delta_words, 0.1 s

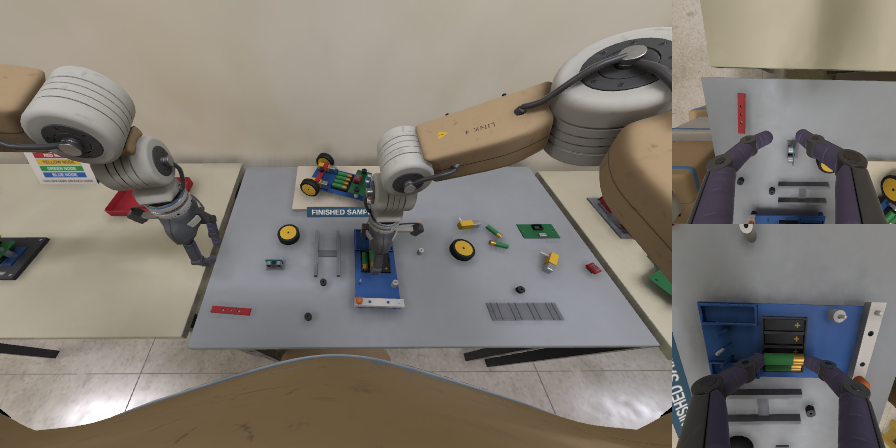R 94 519 266, -1 100 -1, -4 -1 -100, 43, tips 0 -30 146, 0 30 146. L -268 438 244, 0 100 1, -7 -1 100, 26, tips 0 22 146, 0 -21 147. Base. Head 0 54. Camera 1373, 0 81 58, 100 0 0

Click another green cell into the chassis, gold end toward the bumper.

R down 1 ccw 1 close 14t500516496i500476493 L right 0 close 1t500500501i500500500 B500500500 E501500
